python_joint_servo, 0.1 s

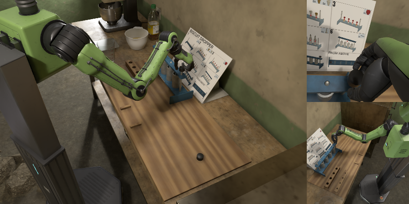R joints 30 19 94 -98 53, 599 -317 226, 10 21 -97, 58 -81 -11, 37, tips 15 20 124, 24 73 125, 7 72 125, -10 40 63. Torso joints 887. Base. Camera -378 -855 969, 60 45 -66, 60 -80 0
arm.servo_j([0.529, 0.326, 1.648, -1.705, 0.926])
arm.gripper.move(0.037)
arm.move_thumb(0.015, 0.020, 0.124)
arm.move_index(0.024, 0.073, 0.125)
arm.move_middle(0.007, 0.072, 0.125)
arm.move_ring(-0.010, 0.040, 0.063)
torso.move(0.887)
base.move(0.000, 0.000, 0.000)

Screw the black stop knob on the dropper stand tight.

arm.servo_j([0.560, 0.305, 1.615, -1.665, 0.429])
arm.gripper.move(0.039)
arm.move_index(0.024, 0.074, 0.125)
arm.move_middle(0.006, 0.074, 0.125)
arm.move_ring(-0.010, 0.040, 0.065)
